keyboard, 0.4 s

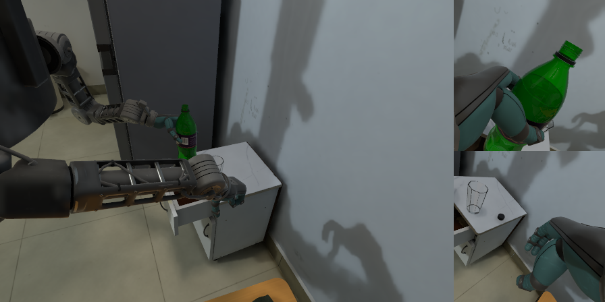R 46 562 474, 0 100 1, 68 -1 73, 46, tips 15 16 124, 24 78 125, 7 77 126, -10 40 66. L -102 572 820, 70 41 -58, -63 -1 -77, 65, tips 15 -8 124, 20 -87 126, 3 -89 125, -13 -89 121. Base. Camera 766, 5 61 79, 100 -9 0

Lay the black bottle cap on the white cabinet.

R> x1 L> a7 r1 w25 q3 x15 B 0 0 -3.0
